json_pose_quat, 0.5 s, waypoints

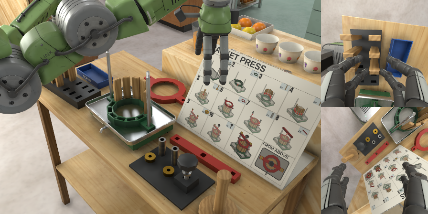R 570 -330 344, 0 0 -100, 64 77 0, 126, tips 18 -74 147, 18 74 147, -18 74 147, -18 -74 147. L 513 330 124, 0 0 -100, 100 9 0, 53, tips 18 34 147, 18 -34 147, -18 -19 150, -18 19 150. Base. Camera -6 -782 728, 55 60 -58, 74 -67 1
{"right": {"position": [0.570, -0.330, 0.344], "rotation": [0.000, 0.340, 0.940, 0.002], "gripper": 0.126, "thumb": [0.018, -0.074, 0.147], "index": [0.018, 0.074, 0.147], "middle": [-0.018, 0.074, 0.147], "ring": [-0.018, -0.074, 0.147]}, "left": {"position": [0.513, 0.330, 0.124], "rotation": [0.001, 0.674, 0.738, -0.002], "gripper": 0.053, "thumb": [0.018, 0.034, 0.147], "index": [0.018, -0.034, 0.147], "middle": [-0.018, -0.019, 0.150], "ring": [-0.018, 0.019, 0.150]}, "base": [0.000, 0.000, 0.000]}

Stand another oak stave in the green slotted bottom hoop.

{"right": {"position": [0.570, -0.329, 0.344], "rotation": [0.000, 0.340, 0.940, 0.003]}, "left": {"position": [0.505, 0.315, 0.199], "rotation": [0.001, 0.674, 0.738, -0.001], "index": [0.018, -0.035, 0.147], "middle": [-0.018, -0.005, 0.146], "ring": [-0.018, 0.005, 0.146]}}
